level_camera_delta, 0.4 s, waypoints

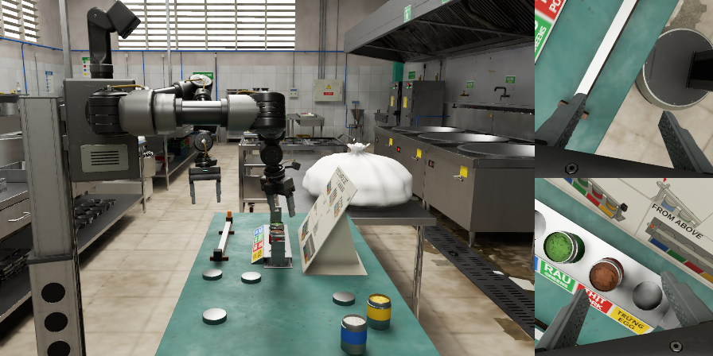R 50 392 1439, 19 96 19, 70 0 -72, 78. L -221 391 1575, 7 97 -25, -96 0 -28, 80. Base. Camera 543, 0 19 98, 100 0 0

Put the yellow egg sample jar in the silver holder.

R565472351499509500500 L500500499500500500500 B500500500
